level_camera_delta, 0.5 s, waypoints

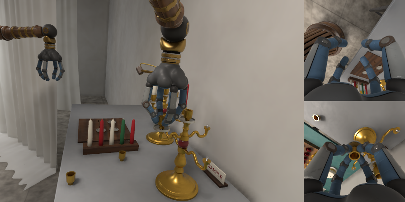R 58 196 577, 0 100 0, 97 0 25, 25, tips 0 -22 178, 23 1 179, 0 22 179, -22 0 179. L -630 209 1193, 0 100 0, -5 0 100, 59, tips 0 40 179, 39 0 179, 0 -39 179, -39 0 179. Camera 468, 3 24 97, 99 -11 0

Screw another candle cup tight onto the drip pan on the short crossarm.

R499501501500607500485t500509496i485501493m501486493r514499493 L500500500500500500499t500501500i500500500m500500500r500500500
